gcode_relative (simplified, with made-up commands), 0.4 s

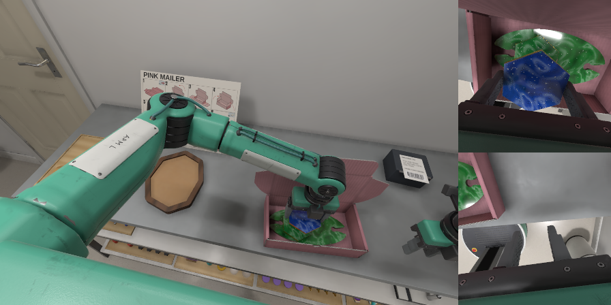R 398 -410 951, 1 0 -100, 8 -100 0, 40. L 455 -144 907, 1 0 -100, 8 -100 0, 89. Base. Head 12 49. Camera 131 14 1523, 64 14 -76, 21 -98 0

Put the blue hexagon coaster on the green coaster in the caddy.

T1 G91 G1 X0.1 Y-0.5 Z-0.2
T2 G91 G1 X7.8 Y0.5 Z-32.1 A0.0 B0.0 C0.0 S81.1
